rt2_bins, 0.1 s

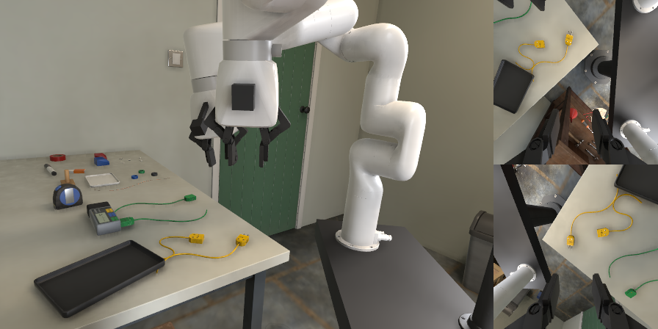R 457 -159 217, -21 -1 -98, 96 -19 -20, 46. L 384 19 270, -4 -12 -99, -100 3 4, 46. Camera 346 529 382, 7 -96 -26, -99 -9 6

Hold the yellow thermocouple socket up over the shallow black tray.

0 135 131 118 119 131 94 122 128 122 122 127 133 164 123
